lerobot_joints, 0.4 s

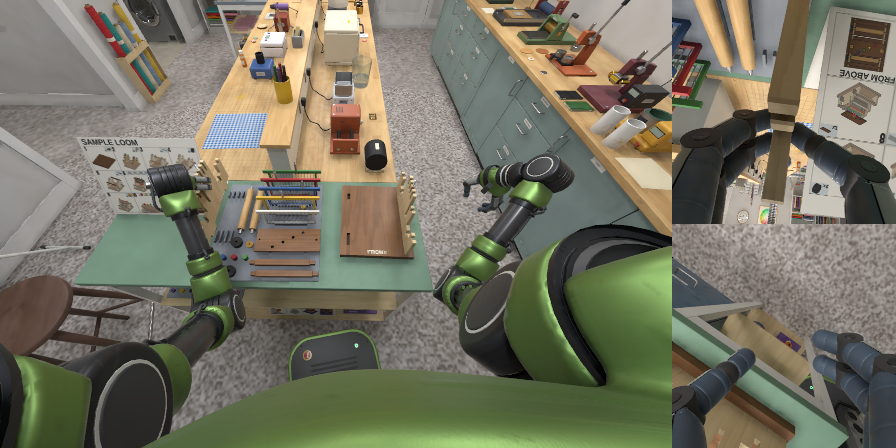R joints 49 22 109 43 -106 120, 478 -554 175, 14 -11 -98, -86 -50 -6, 46, tips 0 -32 146, 12 31 147, -12 31 147. L joints 12 20 109 -23 -82 -103, 680 348 202, 62 -15 -77, 18 98 -5, 5, tips 0 11 145, 12 -11 146, -12 -12 147. Torso joints 648. Base. Camera 102 -12 779, 51 -9 -85, -17 -99 0
{"right_j1.pos": 48.6, "right_j2.pos": 21.9, "right_j3.pos": 109.1, "right_j4.pos": 42.7, "right_j5.pos": -105.7, "right_j6.pos": 119.5, "right_grip.pos": 37, "right_thumb_x.pos": 0.0, "right_thumb_y.pos": -32.4, "right_thumb_z.pos": 145.6, "right_index_x.pos": 11.5, "right_index_y.pos": 31.2, "right_index_z.pos": 146.6, "right_middle_x.pos": -11.5, "right_middle_y.pos": 31.1, "right_middle_z.pos": 146.6, "left_j1.pos": 11.7, "left_j2.pos": 20.1, "left_j3.pos": 109.0, "left_j4.pos": -22.8, "left_j5.pos": -81.9, "left_j6.pos": -102.5, "left_grip.pos": 4, "left_thumb_x.pos": 0.0, "left_thumb_y.pos": 10.9, "left_thumb_z.pos": 144.5, "left_index_x.pos": 11.5, "left_index_y.pos": -11.3, "left_index_z.pos": 146.1, "left_middle_x.pos": -11.5, "left_middle_y.pos": -11.6, "left_middle_z.pos": 146.7, "t1.pos": 648.0, "forward.pos": 0.0, "left.pos": 0.0, "turn_left.pos": 0.0}

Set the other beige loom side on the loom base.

{"right_j1.pos": 48.7, "right_j2.pos": 21.9, "right_j3.pos": 109.0, "right_j4.pos": 42.7, "right_j5.pos": -105.7, "right_j6.pos": 119.5, "right_grip.pos": 37, "right_thumb_x.pos": 0.0, "right_thumb_y.pos": -32.5, "right_thumb_z.pos": 145.6, "right_index_x.pos": 11.5, "right_index_y.pos": 31.3, "right_index_z.pos": 146.6, "right_middle_x.pos": -11.5, "right_middle_y.pos": 31.2, "right_middle_z.pos": 146.6, "left_j1.pos": 1.9, "left_j2.pos": 25.9, "left_j3.pos": 113.5, "left_j4.pos": -29.9, "left_j5.pos": -95.0, "left_j6.pos": -100.6, "left_grip.pos": 0, "left_thumb_x.pos": 0.0, "left_thumb_y.pos": -18.9, "left_thumb_z.pos": 126.6, "left_index_x.pos": 11.5, "left_index_y.pos": 12.7, "left_index_z.pos": 133.3, "left_middle_x.pos": -11.5, "left_middle_y.pos": 15.3, "left_middle_z.pos": 132.8, "t1.pos": 648.1, "forward.pos": 0.2, "left.pos": -0.2, "turn_left.pos": 0.0}
